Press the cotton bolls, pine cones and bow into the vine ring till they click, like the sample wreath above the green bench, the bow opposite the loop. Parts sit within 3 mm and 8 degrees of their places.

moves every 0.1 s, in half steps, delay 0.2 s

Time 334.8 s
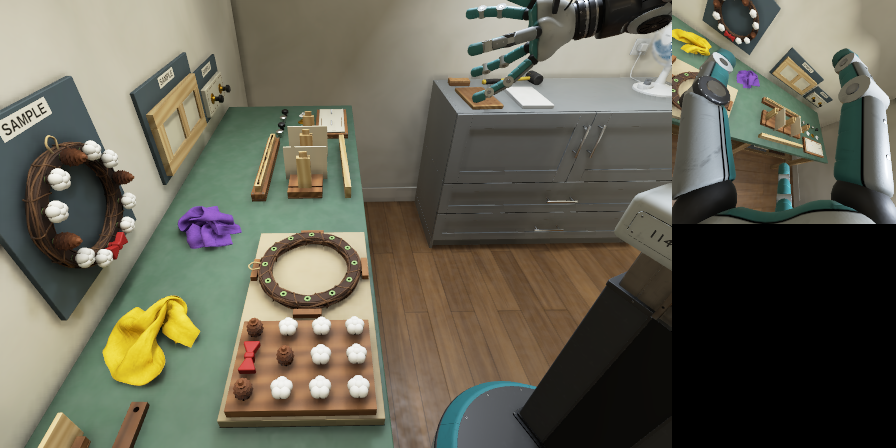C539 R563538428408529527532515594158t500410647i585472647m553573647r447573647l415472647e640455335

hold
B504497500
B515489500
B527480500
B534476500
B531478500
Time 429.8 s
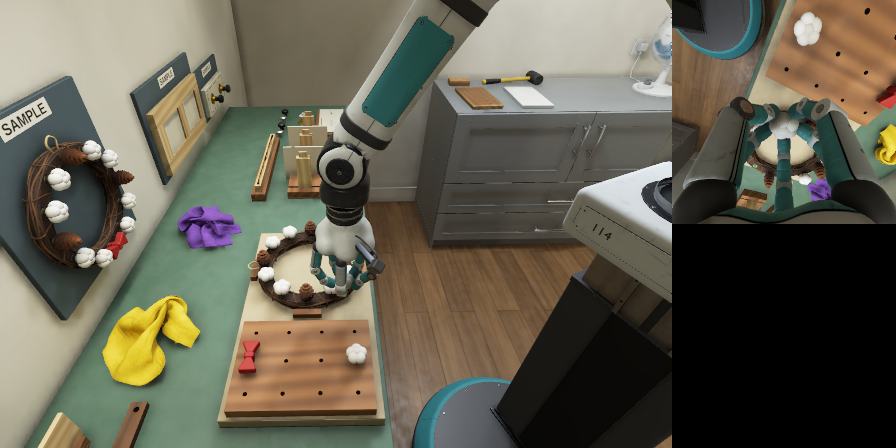C539 R502625369500600499410501544031t500478646i521493646m514519646r486519646l478493646e561480358

R491500605502498501500
R489498604502496501500
R491498603
R489498604500496500500
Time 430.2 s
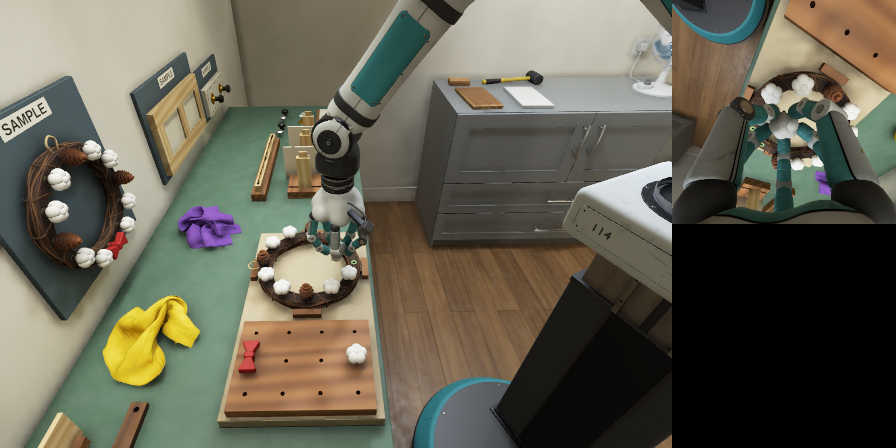C539 R500625392500600499409500542031t500478647i521493647m514519647r486519646l478493646e561483369

R491504603
R494520590503498499500
R495534572503498499500t500514493i481505489m488483489r512486491l517505491
R498540542
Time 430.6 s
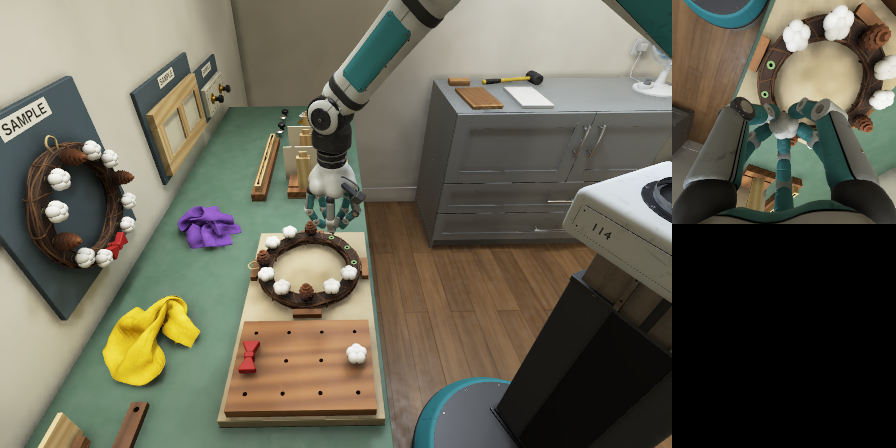C539 R497625414500600499408501539031t500478647i521493647m514519647r486519646l478493646e560490380

R500536517t500513493i482505490m488484490r511487491l516504491
R502524504m488485490
R503512499
hold
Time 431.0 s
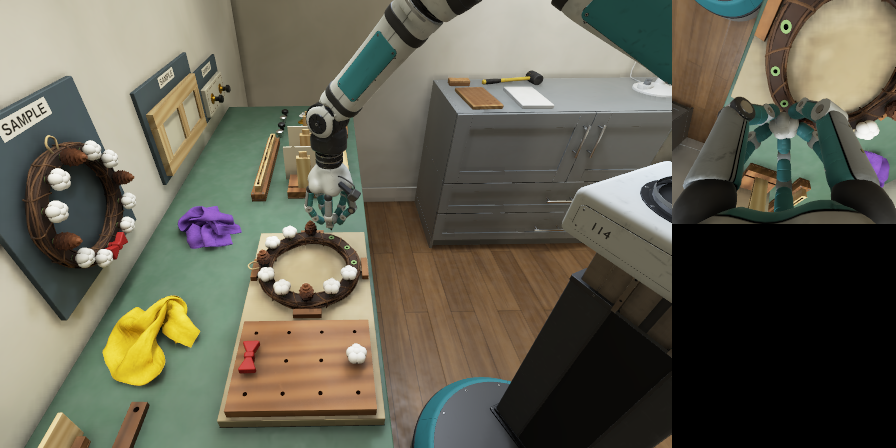C539 R496633425501600499408501538031t500478646i521493646m514519647r486519646l478493646e557499386

hold
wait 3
R502496497
hold
hold
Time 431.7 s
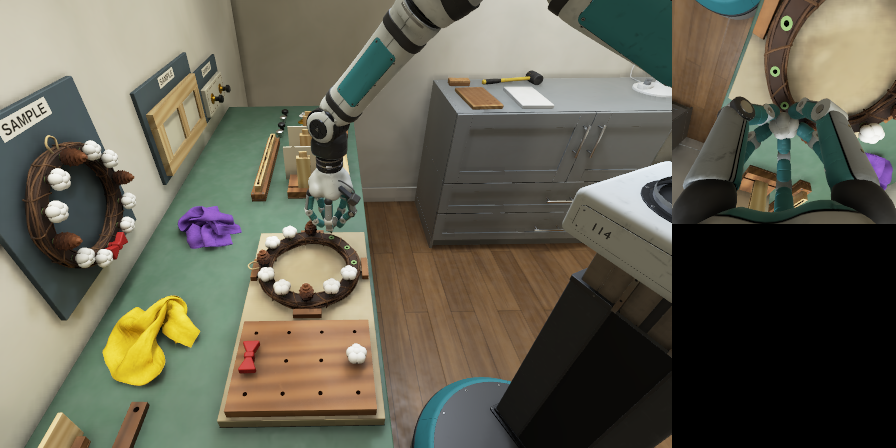C539 R496635425500600500408500538031t500478646i521493646m514519647r486519646l478493646e557500386

R504498498
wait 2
R503504499
R503514499
R503524499
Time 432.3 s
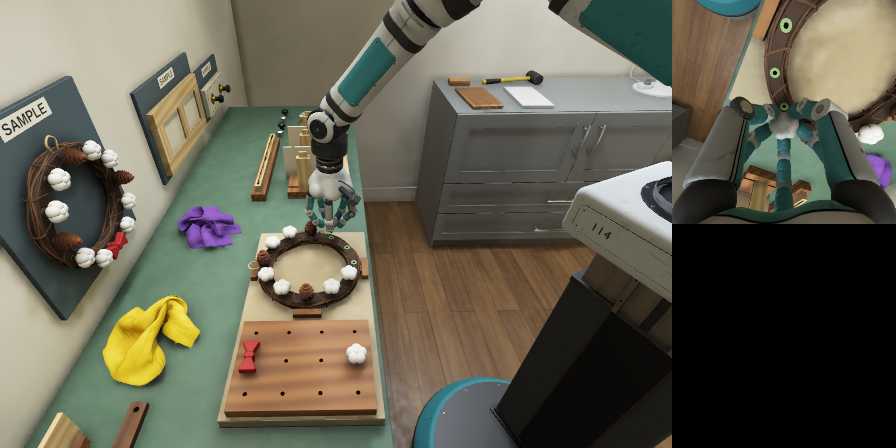C539 R496635424500600500408500538031t500478646i521493646m514519647r486519646l478493646e557499386

R501532498
R501540498
R503540499
R503528499
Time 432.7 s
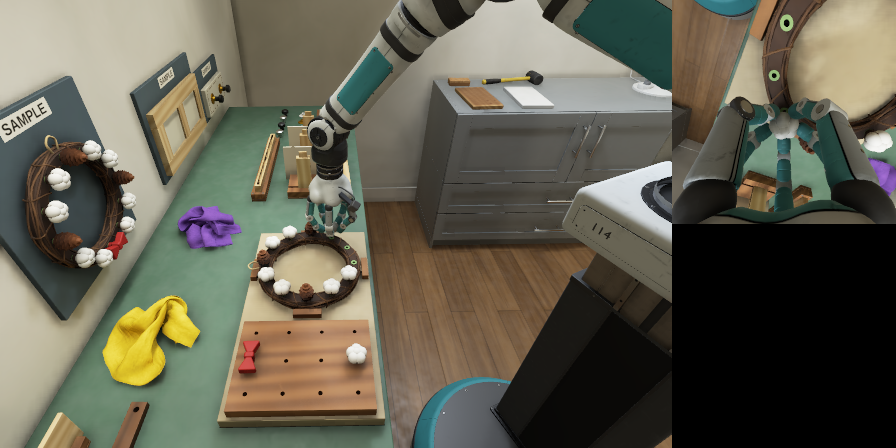C539 R496640424500600500408501538031t500478646i521493646m514519647r486519646l478493646e555503387

R503522499t500515493i480507489m487483489r511485491l518507490
R503504499t500517491i478508487m486481487r513483489l521507488
R503486499t500519490i476508485m485479485r514481487l523508487
R503482499
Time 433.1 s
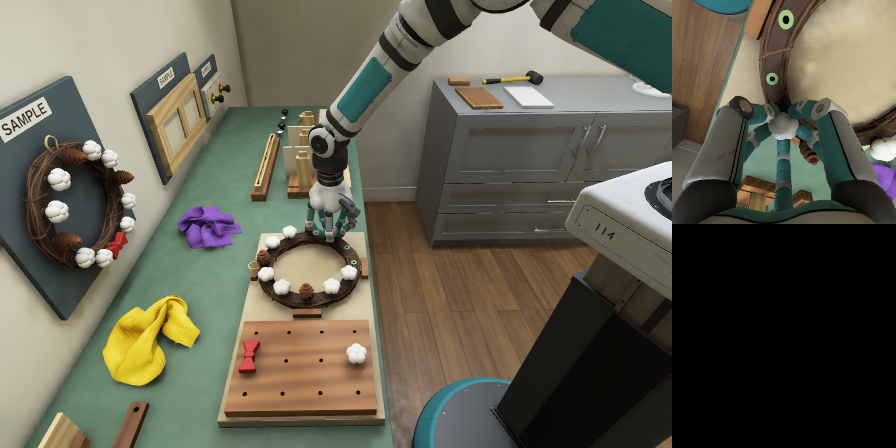C539 R496643424500600500408500538030t500477646i521493646m513518646r486519645l478493645e554506388

R503482499
hold
hold
hold
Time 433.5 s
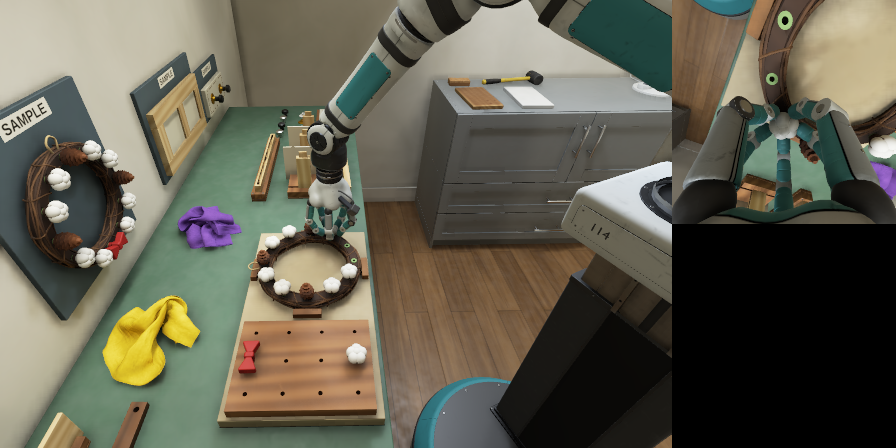C539 R496641424501600500408501538030t500478646i521493646m514518646r486519645l479493645e555504387

R502504501
R502512501t500514494i481506490m488484490r511485491l517505491
R503510499t500505498i493502497m496494497r504495497l506502497
Rt500500499i501500500m500501500r500501500l501500500
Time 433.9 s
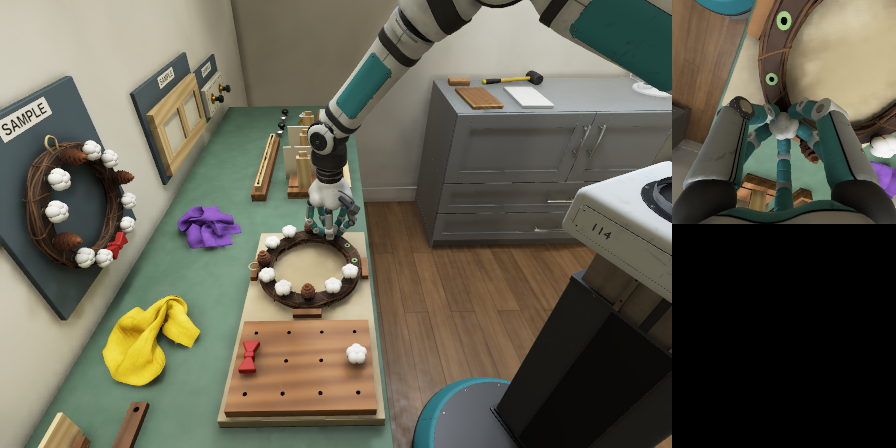C539 R496642424501600500408501538030t500478646i521493646m514518646r486519645l478493645e555504387

Rt500500499m500501500l500500499
Rt500499500i501500500m500501500r500501500l500500499
Rt500499500l499500500
Rt500497500i502499500m502502500r498502500l498499500
Rt500496500i504499500m502503500r498503500l497499500
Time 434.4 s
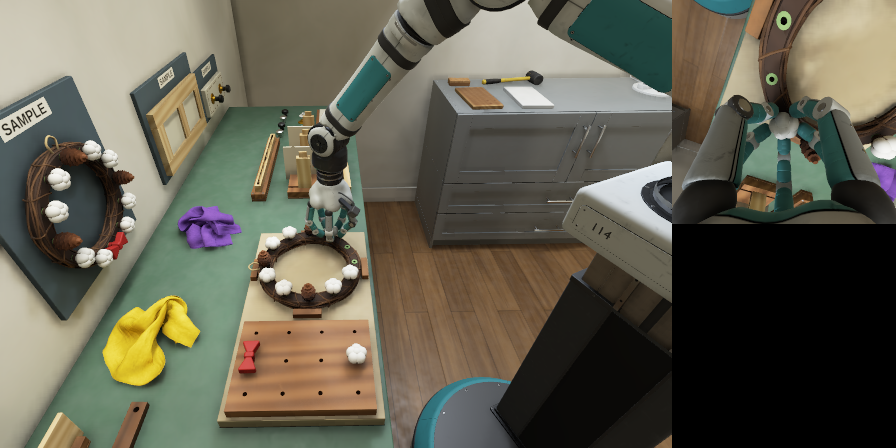C539 R496643425500600500408500538035t500475646i523492647m515520647r485521646l476493646e554505388

Ri503499499m502503499r498503499
Ri503499500r499501500
R503494499m501501500
R503476499t500499500r500500501l499499501
R501454498i501500500l499499501
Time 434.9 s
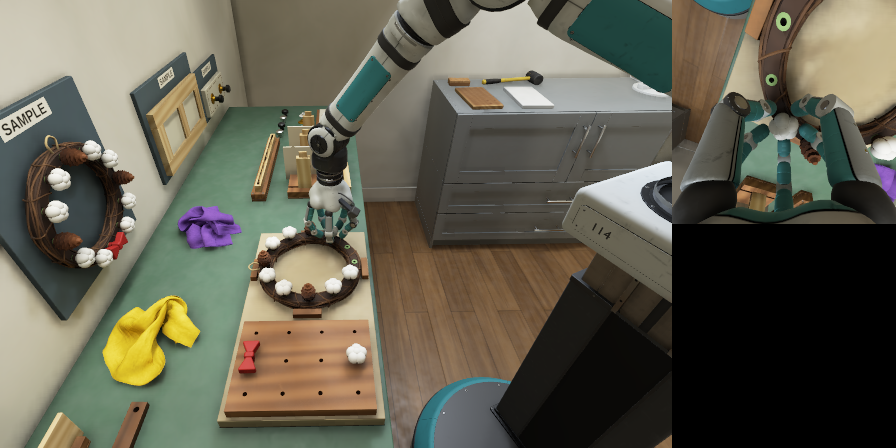C539 R496643424500600500408500538042t500471646i526491646m517523646r483524645l474492646e554505388

R502428489
R506414473m499500500
R511422445500502500500
R514442415500506500500
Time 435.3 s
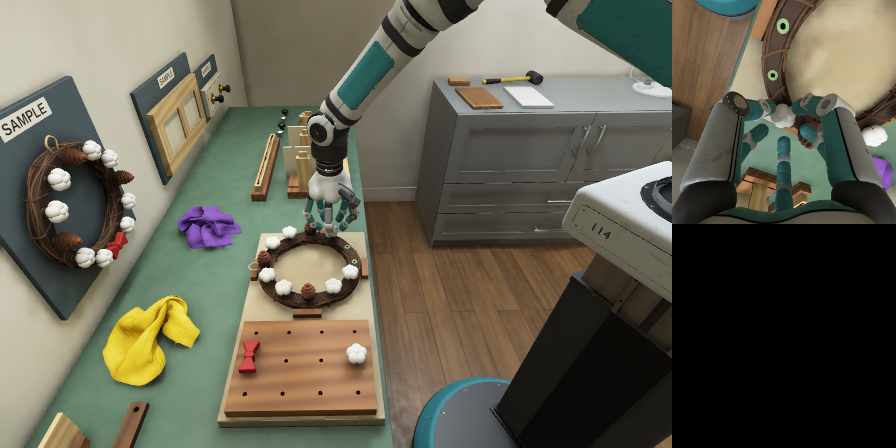C539 R496634424500600500408500538043t500471646i528491646m518524647r483524646l473491646e557499386

R516468395500510500500
R516486388500512500500
R517498386498514499500
R517498386497514501500
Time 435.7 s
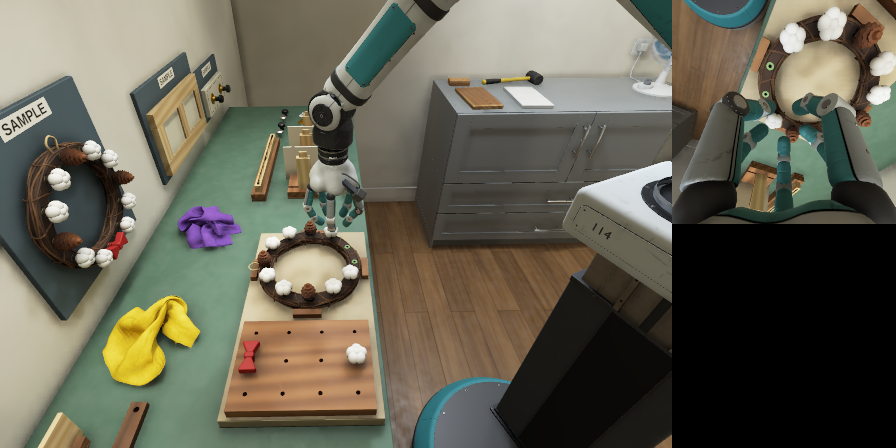C539 R499622408500600500409500542043t500471646i528491646m517524646r483524646l472491647e562486375

R519498387499514502500
R518498389500514500500
R519498387498514499500
R517498386498514499500
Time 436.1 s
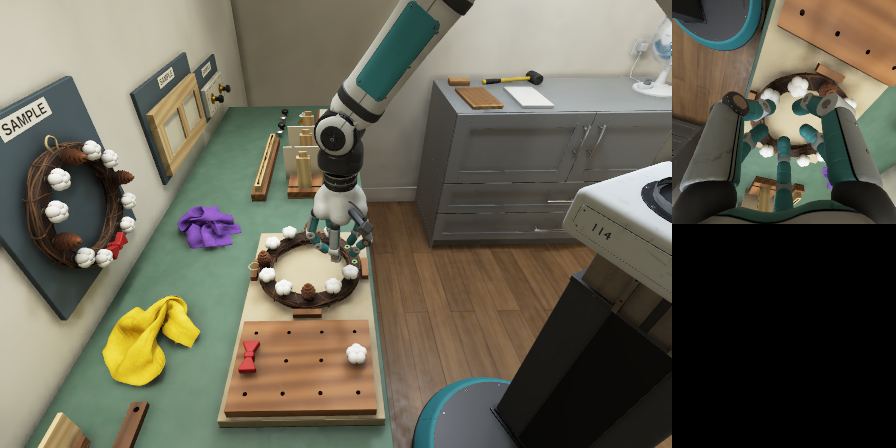C539 R502622383499600500414499551043t500471646i528491646m517524646r483524646l472491647e563479364

R516498388499512502500
R517500390499512502500
R516502402498512499500
R513506417498508499500
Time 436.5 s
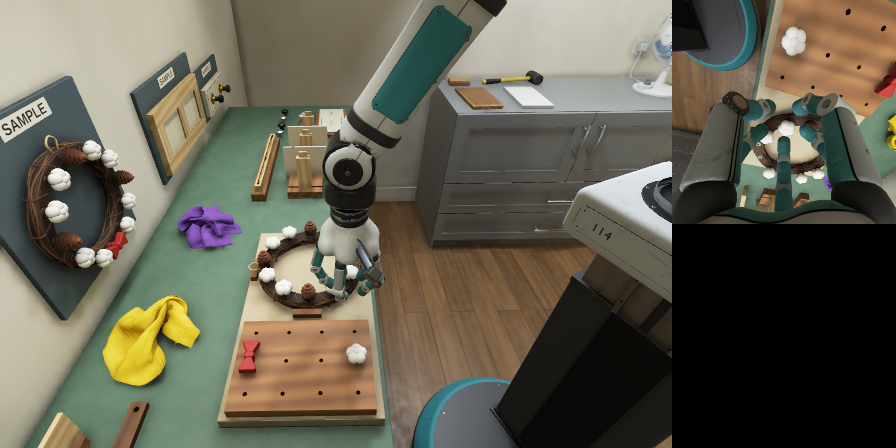C539 R505622359500600501420499560043t500471646i528491646m517524646r483524646l472491647e564476352

R509514444
R507516468499502502500
R503510488
hold
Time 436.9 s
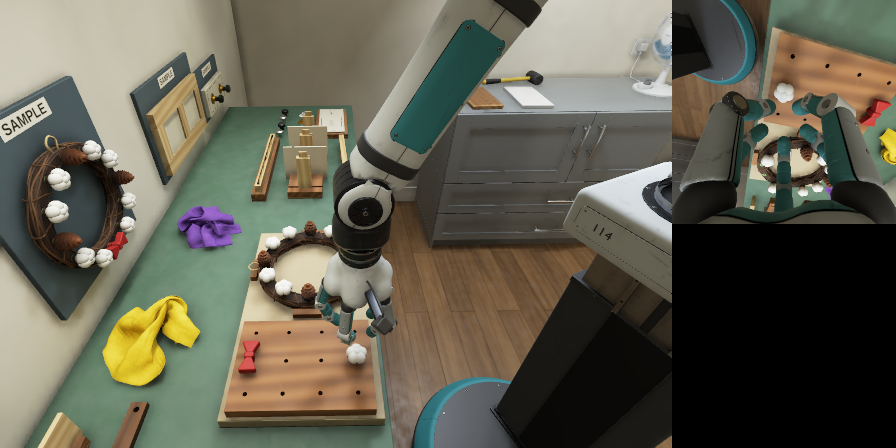C539 R507623341500600501423500564043t500471646i528491646m517524646r483524646l472491647e564476343

hold
hold
hold
hold
R502500504
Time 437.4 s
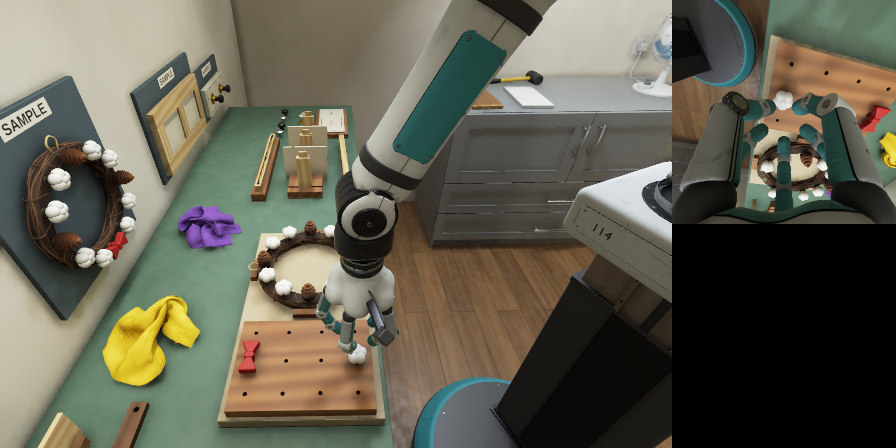C539 R508625340499600500424499565043t500471646i528491646m517524646r483524646l472491647e563476342

hold
hold
hold
R502524501
R501550503
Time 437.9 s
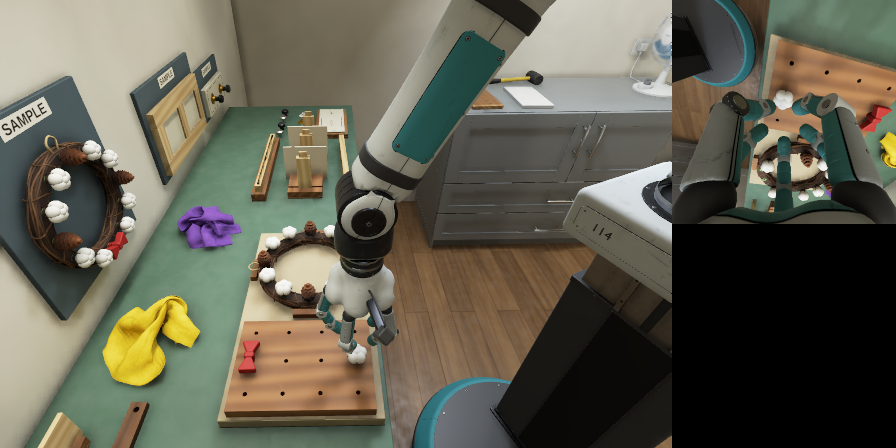C539 R508625340499600500424499565043t500471646i528491646m517524646r483524646l472491647e563477342

R499570502498500499500
R502572501
R502556501500500500500
R503534502t500501500i499500500m499499500r501499500l501501500
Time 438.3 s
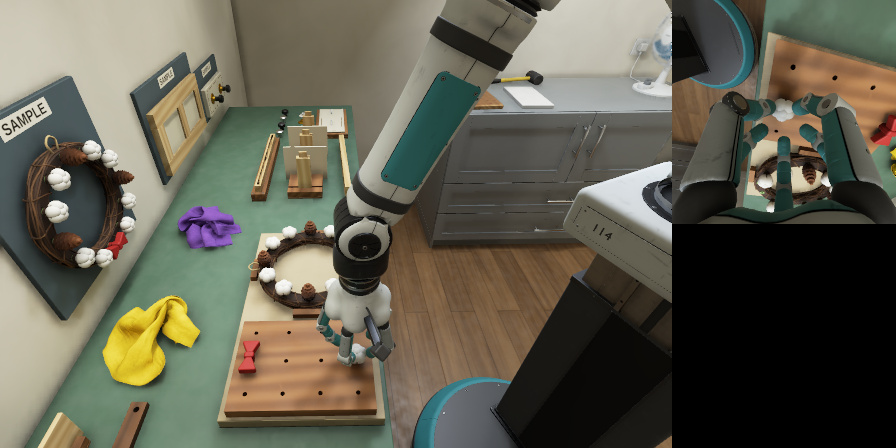C539 R507636340500600500424500565043t500471646i528491646m517524646r483524646l472491647e557483342

R502516501t500505500i496501500m498496500r502497500l505502500
hold
Rt500505500i496501500m497496500r502497500l505501500
Rt500505500i496501500m497496500r503497500l505502500
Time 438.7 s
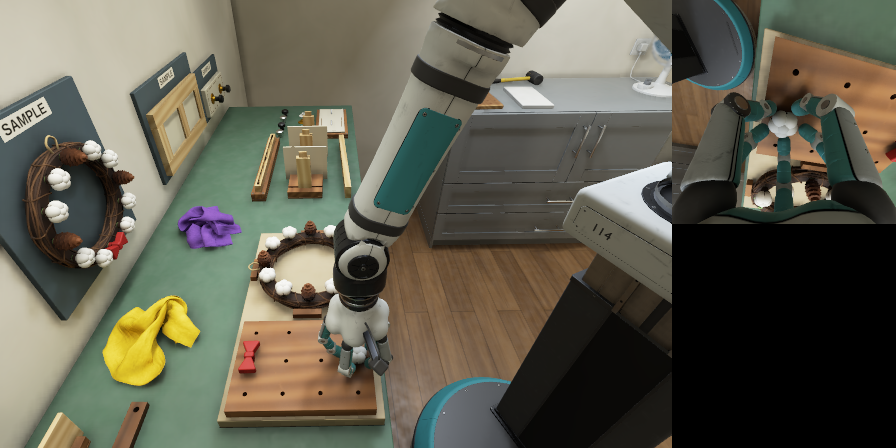C539 R507643340500600500424500565038t500473646i526492646m516522647r484522646l475492647e552489342

Rt500499500i496501500m499500500r503497500l501500500
Ri501500500r503496500
R502496501t500506498i494502498m495494497r503495498l508502497
R502480501t500513494i485505492m490485491r509488492l517506491
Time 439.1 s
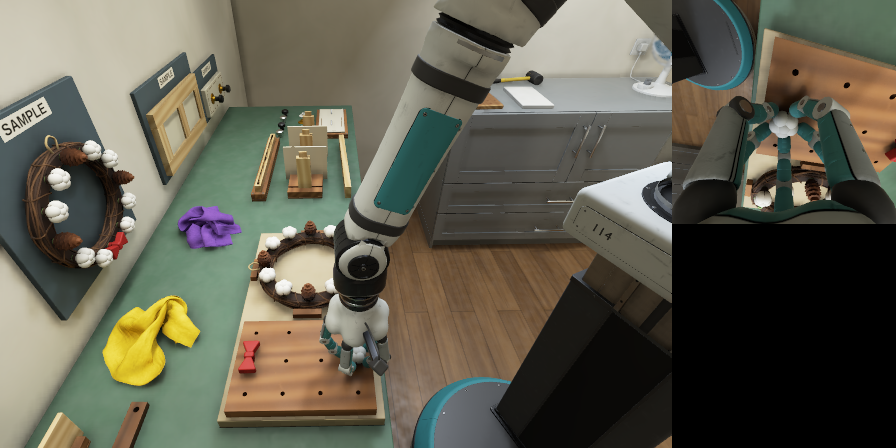C539 R507643340500600500424500565034t500475647i523492647m515520647r486520647l476493648e552489342

R503458502t500519491i476508486m485478486r514481486l525509485
R502434511t500519490i475508485m484478485r514480485l526508484
R502422526l525507485
R500430553m485479485
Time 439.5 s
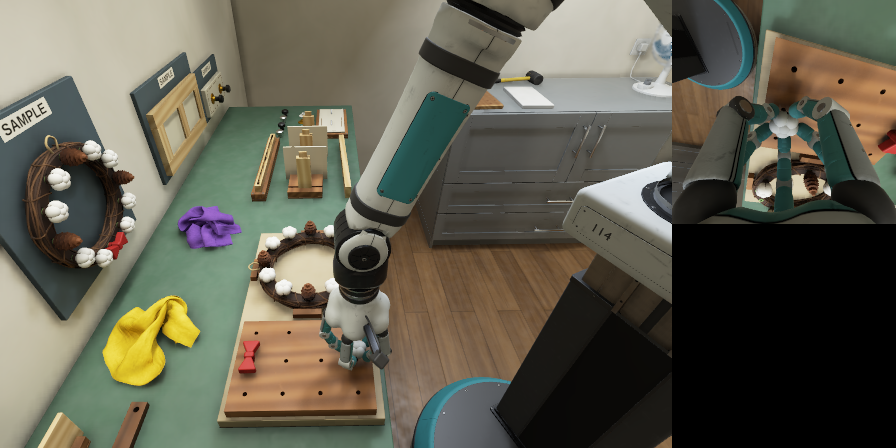C539 R507637340500600500424500565030t500477646i522492646m513519646r487518646l479494646e554486342

R497450578
R498474595
R499490601
R499500604
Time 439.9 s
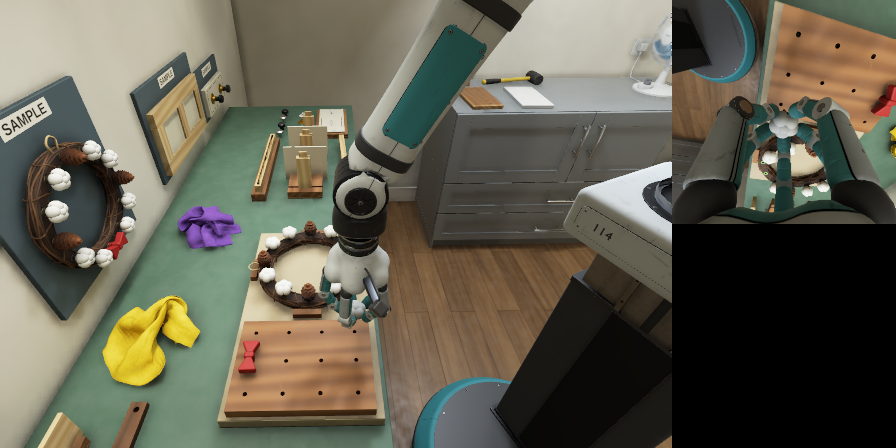C539 R507625353500600500424500565029t500477646i522492646m513519646r487518646l479493646e563477348

R499500604
R499498604
R499498604
R499500604i477509485r513481486
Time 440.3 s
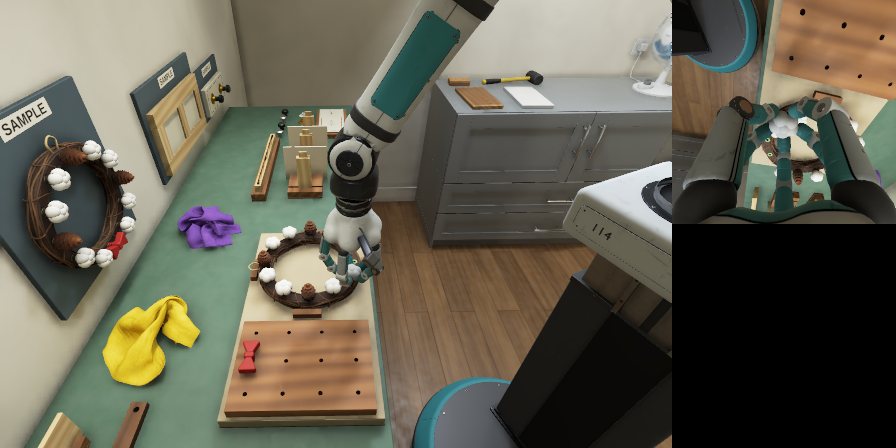C539 R507624375500600499424501565029t500477646i522492646m513519646r487518646l479493646e563478359

R499498604
R498498603
R500504599
R499520587
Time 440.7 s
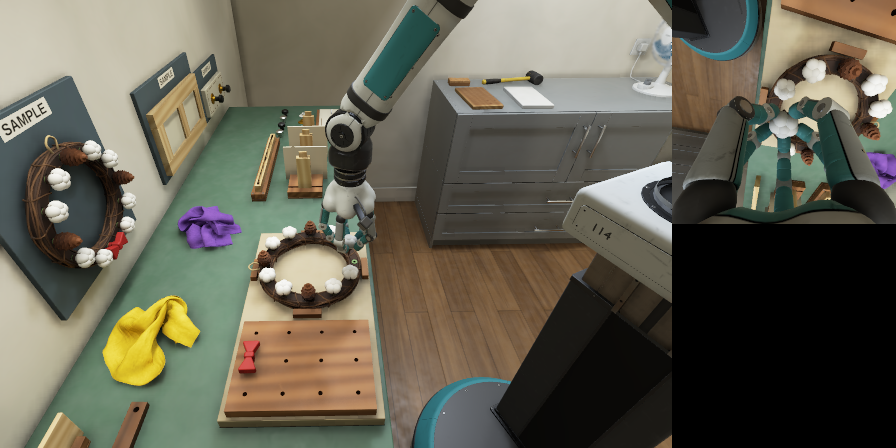C539 R506624397500600499424501565029t500477646i522493646m513519646r487518646l479493646e564481370

R501536569
R502542540
R502536518
R502522504
